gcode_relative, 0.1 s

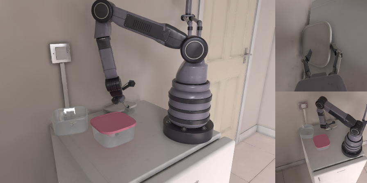R 307 -143 895, -3 -66 -75, -86 40 -32, 62. Camera 98 778 1268, 13 -94 -30, -99 -14 -1

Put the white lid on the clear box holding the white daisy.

G91 G1 X-1.4 Y-0.2 Z0.5 A-2.2 B-2.5 C-3.2 S59.5
